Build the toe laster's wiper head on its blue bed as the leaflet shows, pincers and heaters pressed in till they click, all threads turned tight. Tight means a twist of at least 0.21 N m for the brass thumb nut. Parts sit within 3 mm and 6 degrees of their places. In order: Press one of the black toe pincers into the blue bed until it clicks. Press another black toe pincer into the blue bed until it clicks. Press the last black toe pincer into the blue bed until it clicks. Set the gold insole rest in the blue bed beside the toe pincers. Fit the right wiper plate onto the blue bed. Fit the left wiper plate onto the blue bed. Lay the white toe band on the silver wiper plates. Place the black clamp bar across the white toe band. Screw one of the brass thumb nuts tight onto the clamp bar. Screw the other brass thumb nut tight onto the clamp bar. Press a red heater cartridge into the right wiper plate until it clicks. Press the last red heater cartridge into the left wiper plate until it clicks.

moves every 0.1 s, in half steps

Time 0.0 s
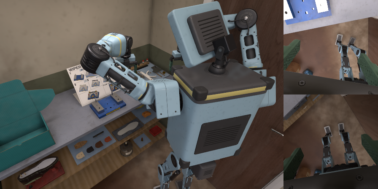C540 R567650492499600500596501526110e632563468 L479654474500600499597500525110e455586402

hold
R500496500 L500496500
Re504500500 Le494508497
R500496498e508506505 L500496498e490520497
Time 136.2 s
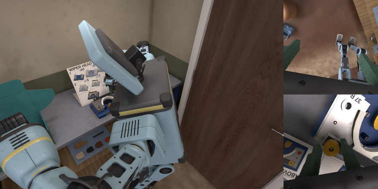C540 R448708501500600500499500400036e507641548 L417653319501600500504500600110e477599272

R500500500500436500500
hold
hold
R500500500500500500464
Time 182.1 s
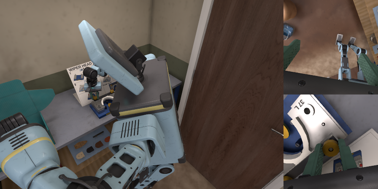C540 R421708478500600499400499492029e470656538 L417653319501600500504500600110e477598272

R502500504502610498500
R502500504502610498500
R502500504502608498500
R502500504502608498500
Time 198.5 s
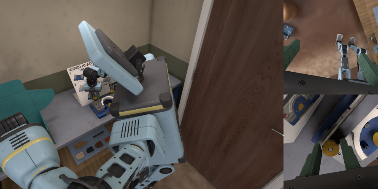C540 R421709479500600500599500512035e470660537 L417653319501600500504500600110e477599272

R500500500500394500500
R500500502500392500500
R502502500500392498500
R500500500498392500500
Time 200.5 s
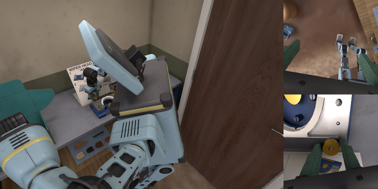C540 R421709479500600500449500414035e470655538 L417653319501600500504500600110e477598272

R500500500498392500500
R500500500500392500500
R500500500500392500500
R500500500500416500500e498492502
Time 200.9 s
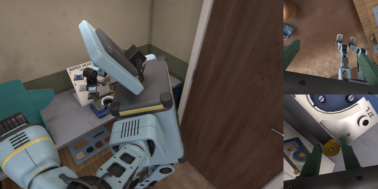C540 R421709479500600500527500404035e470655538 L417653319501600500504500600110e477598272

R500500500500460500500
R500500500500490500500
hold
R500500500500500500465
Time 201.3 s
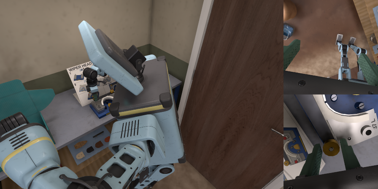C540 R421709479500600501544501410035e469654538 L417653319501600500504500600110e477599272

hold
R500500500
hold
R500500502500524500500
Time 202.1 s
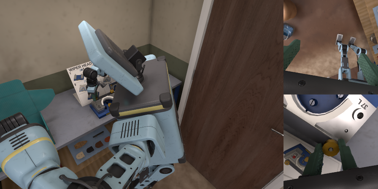C540 R421709479500600500495500400029e470655538 L417653319501600500504500600110e477599272

R500500502502604500500e500498500
R500500502502604500500
R500500504502604500500
R500500504502602500500
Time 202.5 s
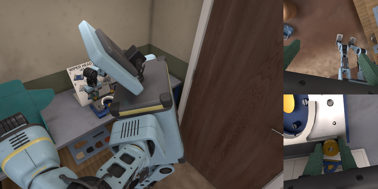C540 R421709478500600499421499439029e470655538 L417653319501600500504500600110e477599272

R500500504502604500500
R500500504502604498500
R500500504502602498500e498498500
R500500504502604498500
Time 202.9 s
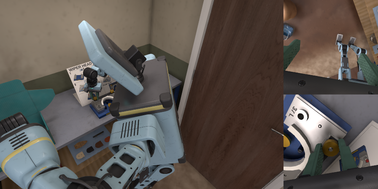C540 R421709478499600499401499511029e470656538 L417653319501600500504500600110e477599272

R500500504502604498500
R502500504502604498500
R502500504502604498500
R502500504502602498500
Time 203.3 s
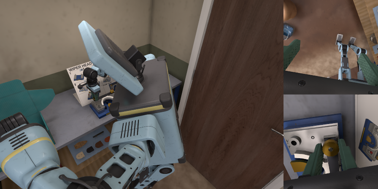C540 R421709479499600500436500577029e470657538 L416653319501600500504500600110e477599272

R502500502502602498500e500498500
R502500502502604500500
R502500502502604500500
R502500502502604498500
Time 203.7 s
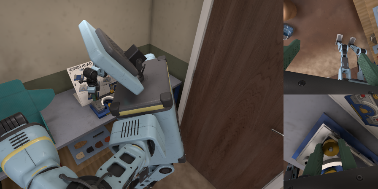C540 R421709479499600500508500600029e470658537 L416653319501600500504500600110e477598272

R502500502502602498500
R502500502502602500500
R502500502502604500500e500500500
R502500502500582500500
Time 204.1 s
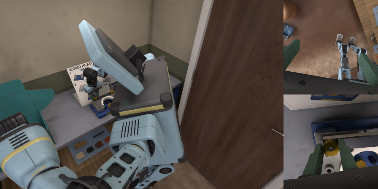C540 R421709479500600500575500566029e470659537 L417653319501600500504500600110e477598272

R500500502500540500500
hold
hold
R502500500500524498500
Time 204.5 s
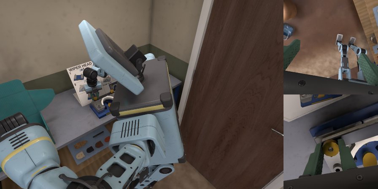C540 R421709479499600500586500552028e470659537 L417653319501600500504500600110e477598272

R502500500500546498500
R502500500502534500500
R500500502502514500500
hold
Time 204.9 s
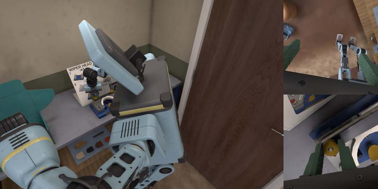C540 R421709479500600500595500532027e470659537 L416653319501600500504500600110e477598272

hold
R500500500500526500500
R500500500500548500500
R500500500500536500500
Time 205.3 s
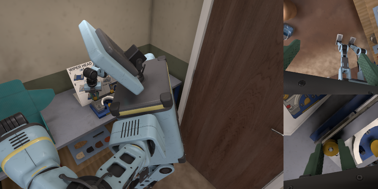C540 R421709479500600500599500516027e470660537 L417653319501600500504500600110e477598272

R500500500500516500500
hold
hold
R500500500500504500512
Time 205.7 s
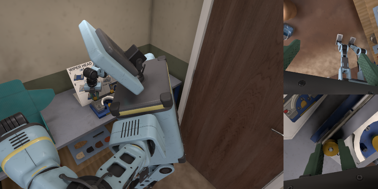C540 R421709479500600500599500511027e470660537 L417653319501600500504500600110e477598272

hold
hold
hold
hold
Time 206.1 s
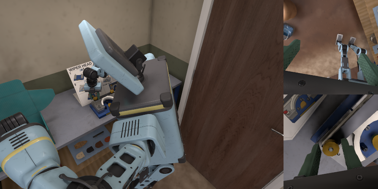C540 R421709479500600500600500509039e470660537 L417653319501600500504500600110e477598272

hold
R500486500
R500472500
R500466500
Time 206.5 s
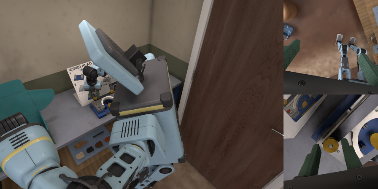C540 R421705479500600500600500509039e470659537 L417653319501600500504500600110e477598272

R500470500
R500482500
R500494500
hold
hold
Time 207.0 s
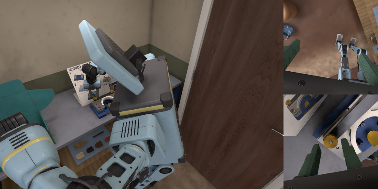C540 R421702479500600500600500509039e470658537 L417653319501600500504500600110e477598272

B498498500
B492492500
B484485500
B476478500
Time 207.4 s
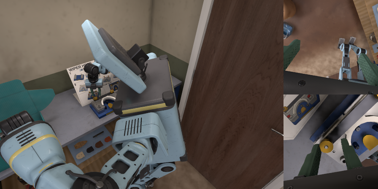C540 R425702483500600501600500509039e473658540 L421653323501600500504500600110e481598275

B471472500
B468469500
B467468500
B469470500
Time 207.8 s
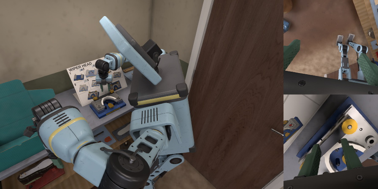C540 R440702496500600500600500509039e487658553 L436653337501600500504500600110e495598288

B473475500
B479481500
B487488500
hold
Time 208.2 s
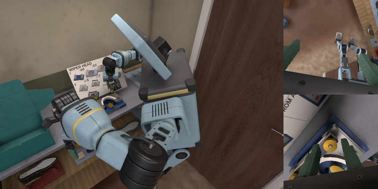C540 R449702504499600500600501509039e497658561 L445652344500600500504500600110e504598296

hold
hold
hold
hold
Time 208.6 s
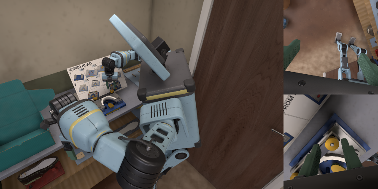C540 R448702503500600500600500509039e497658561 L443653343501600500504500600110e504598296

hold
hold
hold
hold
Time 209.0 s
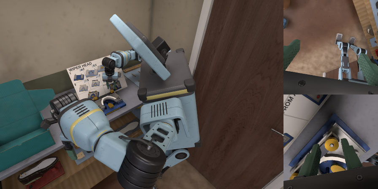C540 R448702503500600500600500509039e497658561 L443653343501600500504500600110e504598296

hold
R518494524500496500490
R537488548500494500500
R554490568500492500500
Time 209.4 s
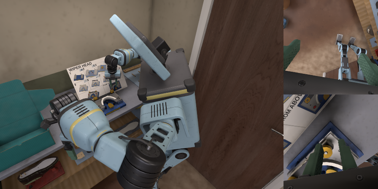C540 R453700510500600500599500512029e503655564 L443653343501600500504500600110e504598296

R563496579498488500500
R564500585498488500500
R564500585500488500500
R566500585500488500500
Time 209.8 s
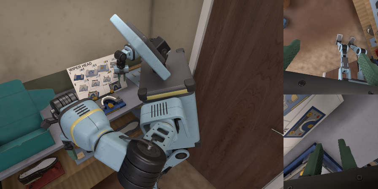C540 R467700528499600500598501521029e527644572 L444653343501600500504500600110e504598296

R566502585500488500500
R566502585500488498500e605440490
R562500586500488500500
R558500588500488500500
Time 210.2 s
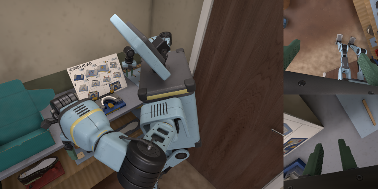C540 R481701546499600500595501530029e550630570 L444653343501600500504500600110e504598296

R555502592500488500500
R551502593500488500500e561470476
R549502595500488500500e550482479
R543502597500488500500e536488483
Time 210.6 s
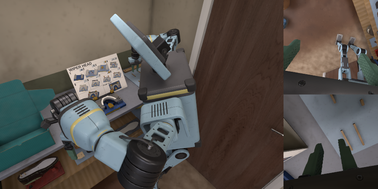C540 R492701567499600499592501539029e565623564 L444653343501600500504500600110e504598296

R538502600500488498500e523492488
R534500602502488500500e513498493
R530500601502488500500e506504499
R526502603502488500500e493512505
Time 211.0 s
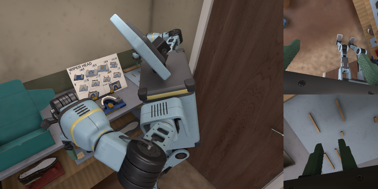C540 R500701589499600499588501547029e568622563 L444653343501600500504500600110e504598296

R522504603500486500500
R520502604500486500500
R522500605502488498500
R520502604502488498500
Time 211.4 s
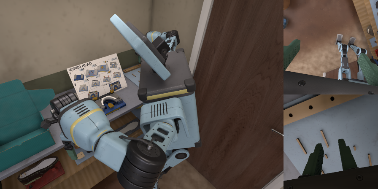C540 R504701612500600499584501555029e564626565 L444653343501600500504500600110e504598296

R520504604500488500500
R518510602500488500500
R517518596502488500500e440542520
R513534570e448542515
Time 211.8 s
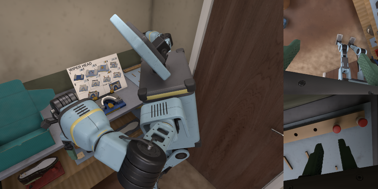C540 R509704633499600499579502562029e552634570 L444653343501600500504500600110e504598296

R508548543502496498500
R502536520
hold
R500500500502500500500
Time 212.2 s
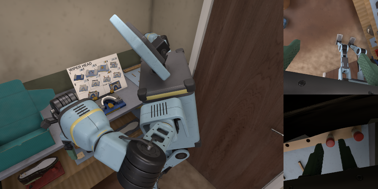C540 R509710637500600499578501563029e545638571 L444653343501600500504500600110e504599296

R500500500
R500502500
R498516500
R498528502500498500500
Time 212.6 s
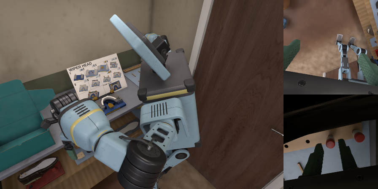C540 R509713637500600500578501563029e545638571 L444653343501600500504500600110e504598296

R498534502
R500532500
R500520500
hold
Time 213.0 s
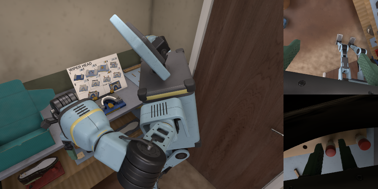C540 R509718637500600500577501563029e543640572 L444653343501600500504500600110e504599296

hold
R500500500500500500471
hold
hold
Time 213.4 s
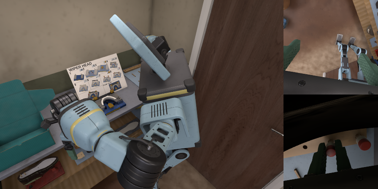C540 R509718637500600500577501563017e543640572 L444653343501600500504500600110e504598296

hold
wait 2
R500486500
R500468500
R500448500
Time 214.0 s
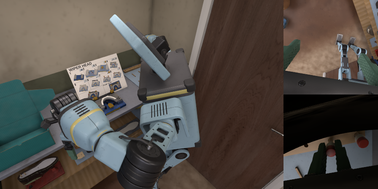C540 R509715637500600500577501563017e544639572 L444653343501600500504500600110e504598296

R498434496
R494420481
R487412465
R480428438
